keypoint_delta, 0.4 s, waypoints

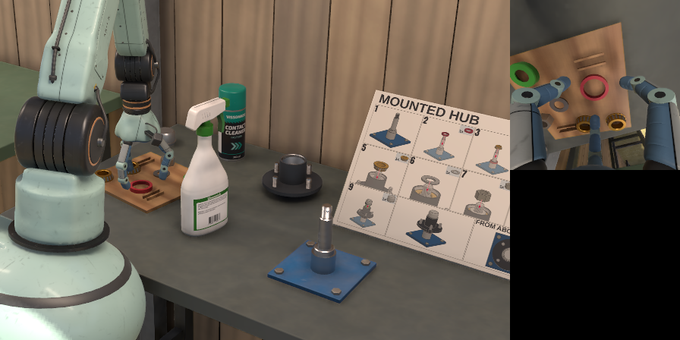R -231 813 1666, 0 100 0, -100 0 -6, 82, tips 0 -49 147, 43 25 147, -43 25 147. Base. Camera 856, 1 43 90, 100 -2 0

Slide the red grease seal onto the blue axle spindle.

R503517501469500497531500501t500511499i488493499m512493499 B500500500
